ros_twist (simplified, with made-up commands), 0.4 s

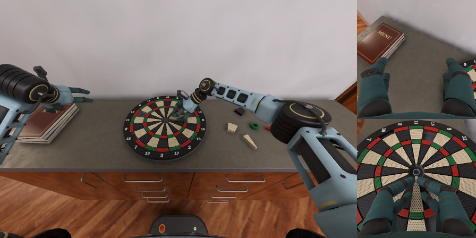R 580 14 70, -1 66 -75, 100 0 -1, 2, tips 19 -10 129, 19 8 128, -19 16 131, -19 -15 131. L 510 435 218, 61 35 -71, 50 -87 0, 112, tips 19 66 131, 19 -66 131, -19 -66 131, -19 66 131. Base. Head 0 47. Camera 134 1 520, 68 0 -73, 0 -100 0

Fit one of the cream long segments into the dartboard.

right_twist: {linear: {x: -0.001, y: -0.003, z: 0.001}, angular: {x: 0.00, y: 0.00, z: 0.00}}
right_gripper: {position: 0.001}
right_thumb: {thumb_x: 0.000, thumb_y: 0.000, thumb_z: 0.000}
right_index: {index_x: 0.000, index_y: 0.000, index_z: 0.000}
right_middle: {middle_x: 0.000, middle_y: 0.000, middle_z: 0.000}
right_ring: {ring_x: 0.000, ring_y: 0.000, ring_z: 0.000}
left_twist: {linear: {x: 0.000, y: 0.000, z: 0.000}, angular: {x: 0.00, y: 0.00, z: 0.00}}
left_gripper: {position: 0.112}
left_thumb: {thumb_x: 0.000, thumb_y: 0.000, thumb_z: 0.000}
left_index: {index_x: 0.000, index_y: 0.000, index_z: 0.000}
left_middle: {middle_x: 0.000, middle_y: 0.000, middle_z: 0.000}
left_ring: {ring_x: 0.000, ring_y: 0.000, ring_z: 0.000}
cmd_vel: {linear: {x: 0.000, y: 0.000}, angular: {z: 0.000}}
head: {pan: 0.00, tilt: 0.00}
